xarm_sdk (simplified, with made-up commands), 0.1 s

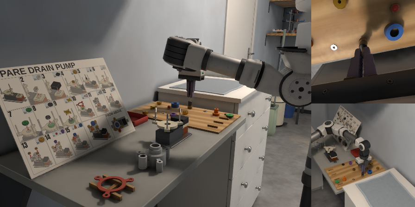R 601 -388 77, 1 0 -100, 95 -30 1, 5. Base. Camera 419 858 363, 26 -93 -26, -96 -27 1
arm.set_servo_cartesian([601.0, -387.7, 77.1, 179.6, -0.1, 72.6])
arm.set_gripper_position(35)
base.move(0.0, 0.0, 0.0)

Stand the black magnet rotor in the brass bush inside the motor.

arm.set_servo_cartesian([601.1, -387.7, 79.2, 179.6, -0.1, 72.6])
arm.set_gripper_position(2)
